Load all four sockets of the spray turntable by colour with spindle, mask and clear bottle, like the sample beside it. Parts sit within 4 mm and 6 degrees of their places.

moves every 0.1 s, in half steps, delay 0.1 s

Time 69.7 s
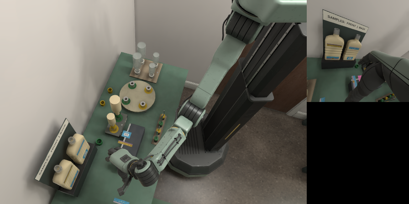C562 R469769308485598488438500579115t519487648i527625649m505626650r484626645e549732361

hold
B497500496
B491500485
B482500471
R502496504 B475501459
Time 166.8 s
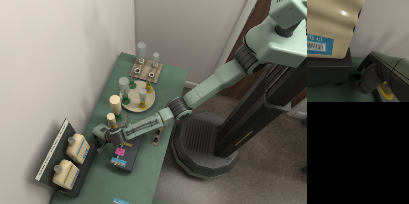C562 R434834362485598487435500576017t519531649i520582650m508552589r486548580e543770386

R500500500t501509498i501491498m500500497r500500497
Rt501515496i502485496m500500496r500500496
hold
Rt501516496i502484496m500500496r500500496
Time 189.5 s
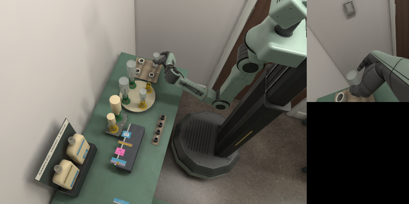C562 R518808497439557555567500574034t520519649i520593650m508552589r486549579e613809421

R492504507t500504500i500495500
Rt500504500i500495500
Rt500504500i500495500
R502500499500498500500t500504500i500495500
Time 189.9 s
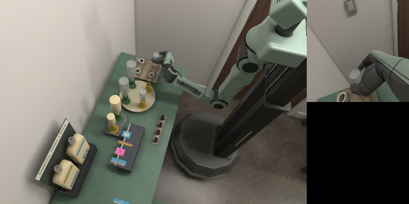C562 R516810499439557555567500574027t520524649i520587650m508552589r486549579e611809422

Rt500504500i500494500
Rt500501500i500498500
Rt500507498i501493498m500500499r500500499
Rt501514497i502487496m500499496r500500496
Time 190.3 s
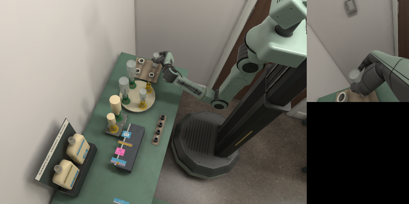C562 R517810499439557554566500575023t520526649i520583651m508552589r486549579e611809422

Rt501518496i502482495
Ri502483496m500500496r500500496
R500496500t501518496m500500496r500500497
R500482500m500500496r500500497
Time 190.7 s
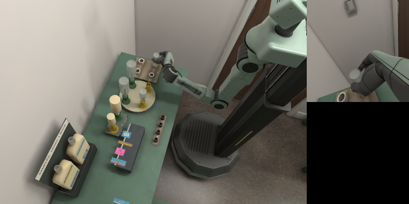C562 R517810499439557554566500575020t519527648i520582650m508552585r487549575e611809422

R499462498m500500496r500501497
R497444492500498500500
R496434482500494500500t503517497m500500496r500501497
R492430460500490500500
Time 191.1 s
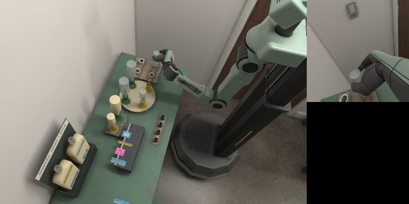C562 R516802498438557554566500575020t518528648i520582650m509552581r486550572e608809423

R485432437500488500500m500501497r500501497
R482436423502484499500
R482442417502482499500
R483452413500480500500m500501499r500501499
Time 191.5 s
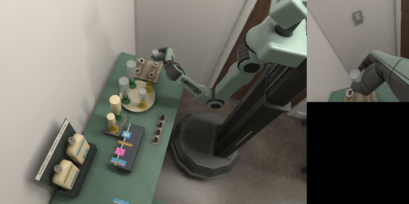C562 R513787486434557548558499581020t519528649i520582650m509553577r486551568e604809422

R481460409498480501500
R481468409500480500500
R480474411500482500500
R482482422500486500500
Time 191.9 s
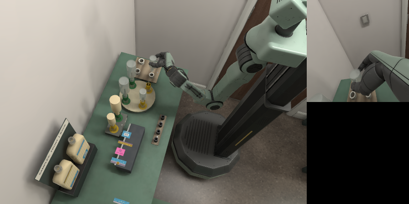C562 R509778465428558538546499589021t519528649i520582650m509554576r486552567e601808419

R485488435500488500500
R488494451
R493498469498496501500
R496500484
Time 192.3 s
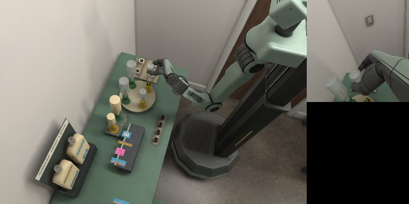C562 R506775450425557532539499592021t519528649i520582650m509554576r486552567e597808416

hold
hold
R500500500
hold
R498506501
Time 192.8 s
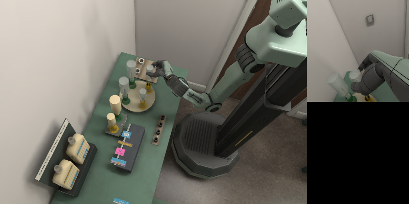C562 R505775448424557531538500593021t519528649i520582650m509554576r486552567e597808416

R498514501502500499500
R498524501
R500532500
R500536500
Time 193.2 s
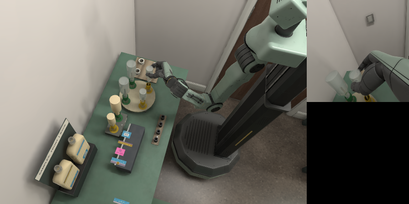C562 R505778448424557532538499593021t519528649i520582650m509554576r486552567e599808416

R500534500
R500530500
R502524499
R502520499
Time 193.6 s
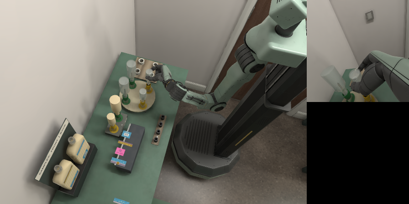C562 R505786449424557532538499593021t519528649i520582650m509554576r486552567e605809418

R500520500
R500518500
R500516500
R500514500
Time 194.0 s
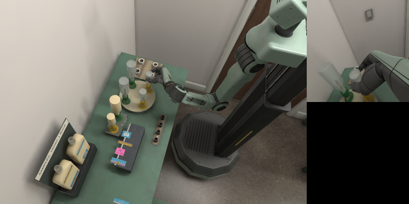C562 R505790448424557532538499593021t519528649i520582650m509554576r486552567e608809419

R500512500
hold
hold
R500504500
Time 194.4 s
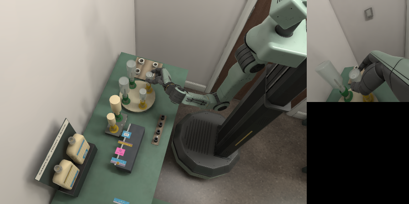C562 R505792449424557532538499593021t520528649i520582650m509554576r486552567e609809419

hold
Rt501513497i502487497
Rt500504499i500496499
Rt500499500i500501500
R500504500500498500500
R500502500t500499500
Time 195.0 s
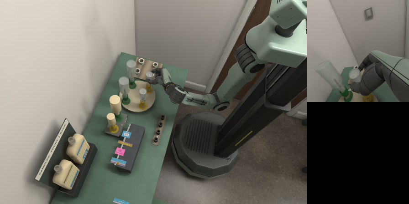C562 R505792449424557531538499593023t521527649i520584650m509554576r486552567e609809419

Rt500499500i500501500
R502498499t500497500i500503500
R511494496t499493500i499508500m500499504r500499503
R523488492t499492500i500509500m500499508r500499506
